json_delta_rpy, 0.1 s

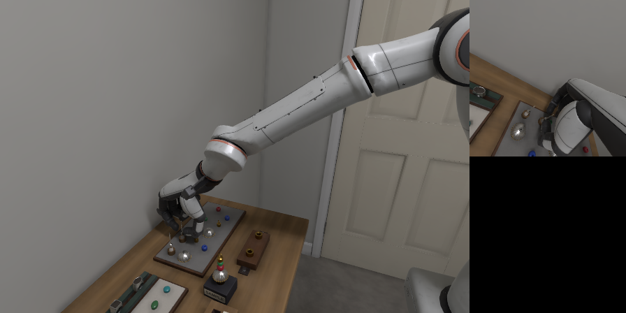R 733 31 35, 0 0 -100, 98 -19 0, 7, tips 24 46 154, 25 87 157, 9 62 106, -14 57 94, -31 56 85. Camera 391 516 497, 34 -85 -39, -93 -38 1

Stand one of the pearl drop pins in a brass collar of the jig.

{"arm": {"thumb": {"thumb_x": 0.4, "thumb_y": 1.4, "thumb_z": 0.4}, "index": {"index_x": 0.3, "index_y": -1.2, "index_z": 0.8}}}
